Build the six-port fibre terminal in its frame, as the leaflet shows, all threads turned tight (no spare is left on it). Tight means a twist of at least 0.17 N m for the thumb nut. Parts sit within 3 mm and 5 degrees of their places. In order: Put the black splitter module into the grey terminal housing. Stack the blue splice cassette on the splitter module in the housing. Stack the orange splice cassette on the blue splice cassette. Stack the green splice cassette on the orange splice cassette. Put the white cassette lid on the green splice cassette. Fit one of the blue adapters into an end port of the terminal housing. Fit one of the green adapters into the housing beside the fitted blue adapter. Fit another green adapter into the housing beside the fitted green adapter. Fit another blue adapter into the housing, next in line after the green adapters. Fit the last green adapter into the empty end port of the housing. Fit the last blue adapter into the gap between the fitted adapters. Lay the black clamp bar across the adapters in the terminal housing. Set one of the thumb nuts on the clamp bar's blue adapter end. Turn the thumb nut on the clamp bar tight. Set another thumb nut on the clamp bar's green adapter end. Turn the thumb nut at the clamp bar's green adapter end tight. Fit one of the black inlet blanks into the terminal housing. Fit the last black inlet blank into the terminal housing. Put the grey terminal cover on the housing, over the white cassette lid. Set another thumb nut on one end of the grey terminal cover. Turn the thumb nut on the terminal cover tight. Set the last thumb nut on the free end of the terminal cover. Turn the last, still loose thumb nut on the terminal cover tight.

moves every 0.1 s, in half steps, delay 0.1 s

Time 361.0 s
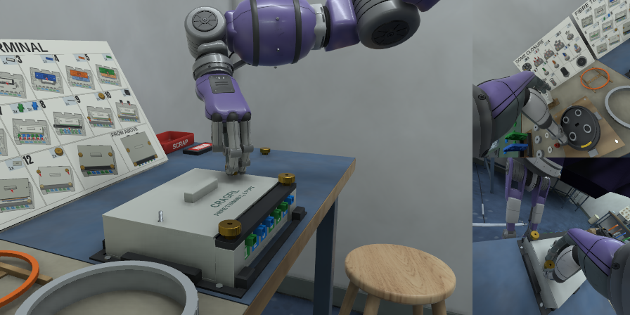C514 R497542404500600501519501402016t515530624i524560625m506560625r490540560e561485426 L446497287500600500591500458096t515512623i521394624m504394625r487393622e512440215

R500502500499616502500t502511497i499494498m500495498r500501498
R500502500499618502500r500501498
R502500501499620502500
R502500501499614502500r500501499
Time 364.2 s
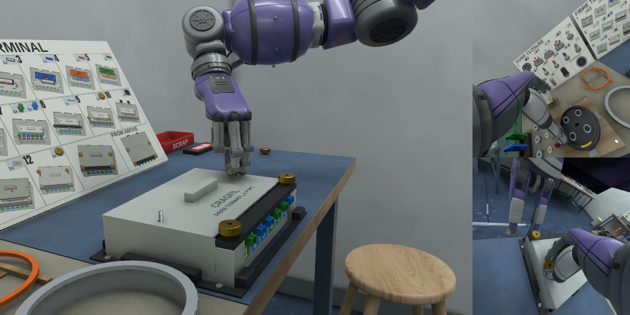C514 R497542404500600501525501403017t515529624i524561626m506561625r490541565e559484426 L446497287500600500591500458096t515512623i521394624m504394625r487393622e512440215

R500500500500616500500t502510498r500500497e605510527
R502500501499616502500t503511497i499495498m499493497r500500497
R502500501499616502500i499494498
R501500498499612502500r500501497e581526486
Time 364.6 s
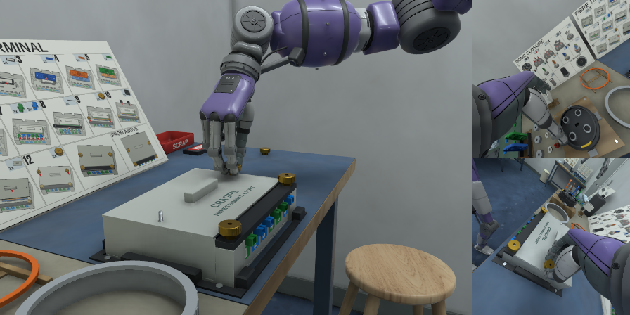C514 R497542404501600501447502415015t514531624i524561625m506561625r490541561e579487432 L446497287500600500591500458096t515512623i521394624m504394625r487393622e512440215

R501500498499612502500e566544464
R501500498500614503500r500501497
R501500498500618503500
R500500497502618501500
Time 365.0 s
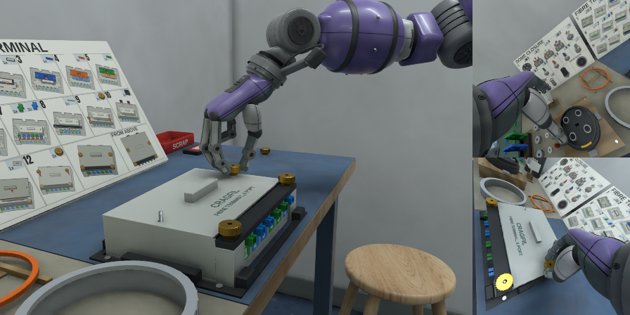C514 R497542404501600500403501478015t515531624i524561625m506560625r490542558e593494426 L446497287500600500591500458096t515512623i521394624m504394625r487393622e512440215

R501500498502618501500m500494498r500501499
R501498498502604501500t500505499i499497499m500497499
R501498498502582501500t499500500i500501500m500501500r500500501
Rt500499500r500499501
